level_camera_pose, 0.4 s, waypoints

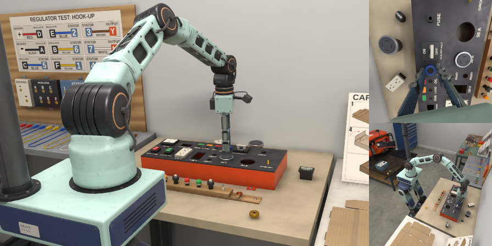R 119 475 1324, 0 100 0, -18 0 -98, 32. Base. Camera 560, -2 28 96, 100 6 0
R530619581500600500482500402032 B500500500

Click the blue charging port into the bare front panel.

R530619581500600500482500402042
